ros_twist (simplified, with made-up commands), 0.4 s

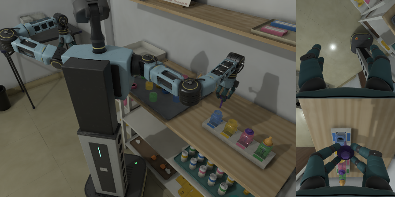R 115 -647 216, 1 1 -100, 76 -65 0, 22, tips 19 -19 130, 19 19 130, -19 19 130, -19 -19 130. L 328 341 289, 0 0 -100, 0 -100 0, 112, tips 19 66 131, 19 -66 131, -19 -66 131, -19 66 131. Base. Camera -808 -388 893, 77 13 -62, 17 -99 0

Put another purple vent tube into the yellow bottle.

right_twist: {linear: {x: -0.150, y: -0.109, z: -0.007}, angular: {x: 0.00, y: 0.00, z: 0.00}}
right_gripper: {position: 0.007}
right_thumb: {thumb_x: 0.000, thumb_y: 0.000, thumb_z: 0.000}
right_index: {index_x: 0.000, index_y: 0.000, index_z: 0.000}
right_middle: {middle_x: 0.000, middle_y: 0.000, middle_z: 0.000}
right_ring: {ring_x: 0.000, ring_y: 0.000, ring_z: 0.000}
left_twist: {linear: {x: -0.001, y: -0.001, z: 0.000}, angular: {x: 0.00, y: 0.00, z: 0.00}}
left_gripper: {position: 0.112}
left_thumb: {thumb_x: 0.000, thumb_y: 0.000, thumb_z: 0.000}
left_index: {index_x: 0.000, index_y: 0.000, index_z: 0.000}
left_middle: {middle_x: 0.000, middle_y: 0.000, middle_z: 0.000}
left_ring: {ring_x: 0.000, ring_y: 0.000, ring_z: 0.000}
cmd_vel: {linear: {x: 0.000, y: 0.000}, angular: {z: 0.000}}
